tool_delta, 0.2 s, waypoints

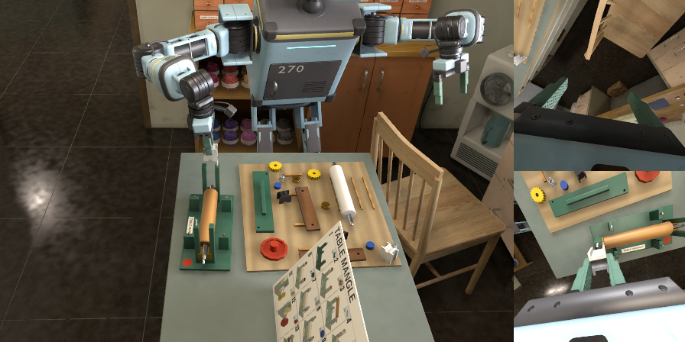R -106 898 1145, 14 99 0, -1 0 -100, 27. L 641 817 1342, 20 94 -28, 82 -1 57, 110. Base. Camera 1128, 2 65 76, 100 -4 0

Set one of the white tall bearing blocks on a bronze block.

R496499514501500499473 L500500500 B500500500
